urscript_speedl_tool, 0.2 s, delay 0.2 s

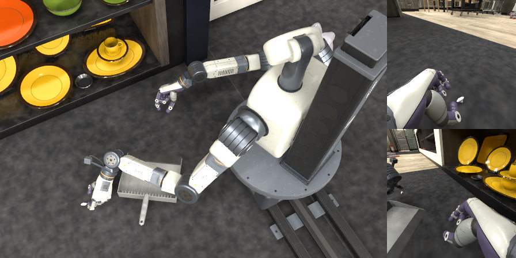R -121 1604 979, -22 78 -59, -96 -9 25, 13, tips 15 27 125, 15 66 125, 6 44 75, -10 40 66, -22 39 60. L -419 1681 593, -60 80 -5, -9 0 100, 18, tips 17 -23 107, 17 -70 108, 6 -44 74, -10 -40 66, -21 -39 59. Base. Camera 1731, 1 88 48, 100 -1 0

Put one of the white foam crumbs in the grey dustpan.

speedl(in_tool([0.000, 0.000, 0.000, 0.00, 0.00, 0.00]), a=5) # right
rq_move(222) # right
set_thumb([0.000, 0.000, 0.000]) # right
set_index([0.000, 0.000, 0.000]) # right
set_middle([0.000, 0.000, 0.000]) # right
set_ring([0.000, 0.000, 0.000]) # right
set_little([0.000, 0.000, 0.000]) # right
speedl(in_tool([-0.008, -0.003, 0.089, 0.01, -0.04, -0.02]), a=5) # left
rq_move(206) # left
set_thumb([0.000, 0.000, 0.000]) # left
set_index([0.000, 0.000, 0.000]) # left
set_middle([0.000, 0.000, 0.000]) # left
set_ring([0.000, 0.000, 0.000]) # left
set_little([0.000, 0.000, 0.000]) # left
set_base([0.000, 0.000, 0.00])
